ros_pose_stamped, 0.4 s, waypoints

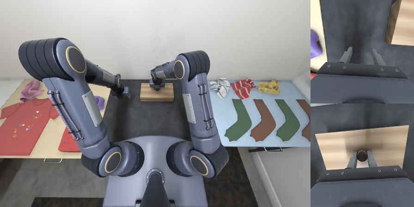R 564 -14 879, 22 0 -98, 0 -100 0, 29. L 467 229 908, 21 0 -98, -1 -100 0, 60. Base. Head 0 60. Camera 38 1 1552, 50 0 -87, 0 -100 0
right_pose: {position: {x: 0.5638, y: -0.0140, z: 0.8790}, orientation: {x: 0.994, y: -0.002, z: 0.109, w: 0.000}}
right_gripper: {position: 0.0292}
left_pose: {position: {x: 0.4666, y: 0.2285, z: 0.9076}, orientation: {x: 0.994, y: -0.007, z: 0.108, w: 0.001}}
left_gripper: {position: 0.0601}
base: {forward: 0.0000, left: 0.0000, turn_left: 0.000}
head: {pan: 0.001, tilt: 1.048}

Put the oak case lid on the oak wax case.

right_pose: {position: {x: 0.5631, y: -0.0145, z: 0.8675}, orientation: {x: 0.994, y: -0.002, z: 0.107, w: 0.001}}
right_gripper: {position: 0.0000}
left_pose: {position: {x: 0.4668, y: 0.2289, z: 0.9077}, orientation: {x: 0.994, y: -0.007, z: 0.107, w: 0.001}}
base: {forward: -0.0001, left: -0.0001, turn_left: 0.000}
